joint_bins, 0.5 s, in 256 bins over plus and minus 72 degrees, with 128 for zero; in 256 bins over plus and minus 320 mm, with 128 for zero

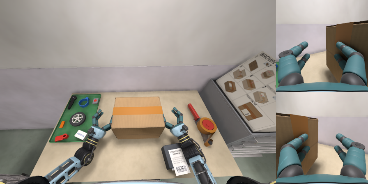R joints -32 8 1 103 -35 35 127, 428 -181 181, 90 41 13, 40 -91 6, 69, tips 19 -43 132, 19 43 131, -19 43 131, -19 -43 131. L joints -26 40 -28 105 -137 -38 -114, 417 185 179, 93 -35 13, -35 -94 -5, 70, tips 19 43 131, 19 -43 131, -19 -43 131, -19 43 131. Torso joints 854. Base. Head 0 50. Camera 128 1 731, 65 0 -76, 0 -100 0

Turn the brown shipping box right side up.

128 128 128 128 128 128 128 183 128 127 128 128 128 128 128 128 128 128 128 129 128 128 128 128 128 128 128 183 128 128 128 128 128 128 128 128 128 128 128 128 128 128 135 128 128 128
